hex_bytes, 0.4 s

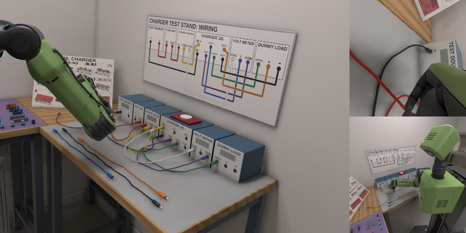R -248 479 1294, 57 81 -16, 8 13 99, 0, tips 17 36 106, 19 51 108, 7 44 64, -10 43 57. Base. Camera 536, 3 31 95, 99 -11 0

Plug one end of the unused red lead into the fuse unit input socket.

728971881A5862F434FFF80281E7F380D7E47E88008007F1800800800800800800
